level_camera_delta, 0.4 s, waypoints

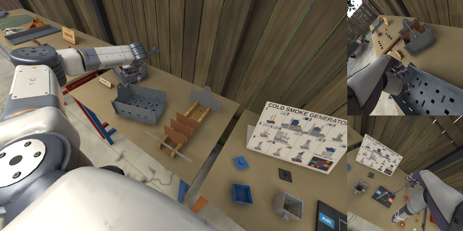R 563 208 -69, 0 100 0, 54 0 84, 96, tips 15 -12 123, 21 106 124, 4 106 125, -13 107 122, -28 104 102. L -207 476 680, -2 100 7, 63 6 -78, 18, tips 15 -30 125, 21 -64 125, 4 -64 125, -12 -64 121, -28 -66 109. Head 33 50. Camera 716, 0 77 64, 100 0 0

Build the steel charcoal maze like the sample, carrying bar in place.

R500500500 L650496491499558501501t500500500i500499500m500500500r500500500l500500500
